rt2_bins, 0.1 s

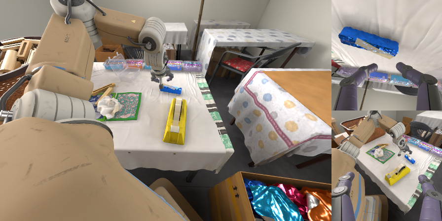R 282 15 386, -3 86 -51, 100 -2 -8, 126, tips 0 -74 146, 0 74 147. L 474 473 77, 49 38 -78, -74 66 -15, 36, tips 0 27 146, 0 -26 146. Camera 104 59 418, 47 50 -73, 73 -69 0

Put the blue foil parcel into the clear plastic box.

0 128 128 128 128 128 128 0 128 128 128 128 128 128 129 126 129 117 131 137 167 128 128 128 128 128 128
